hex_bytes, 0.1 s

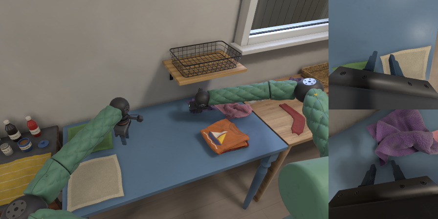R 192 899 1074, -7 85 52, 99 0 13, 43. L -203 800 733, 0 100 -1, -15 0 -99, 34. Base. Camera 1714, -1 64 77, 100 1 0

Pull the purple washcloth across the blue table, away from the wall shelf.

8008008008008008009CA7F48037FF800800800B0E800800800
